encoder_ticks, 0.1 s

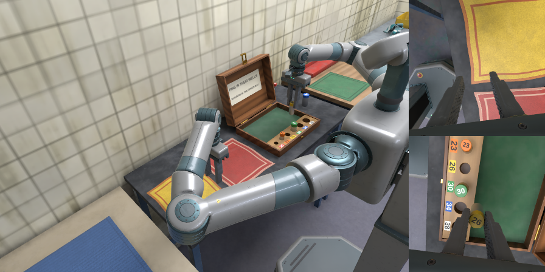R joints 90 48 -77 122 96 -101 -15, 503 -230 163, 0 -1 -100, 100 -1 0, 25. L joints 88 73 -74 130 99 -101 -32, 430 378 162, 0 -1 -100, 100 0 0, 46. Torso joints 673. Base. Camera -148 863 933, 62 -49 -61, -67 -74 -8
3070,2597,1175,3439,3145,895,1876,25,3053,2881,1204,3529,3175,900,1681,46,673,0,0,2048

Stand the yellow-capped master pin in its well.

3079,2517,1162,3491,3161,914,2008,15,3054,2881,1205,3529,3177,899,1681,46,672,0,0,2048
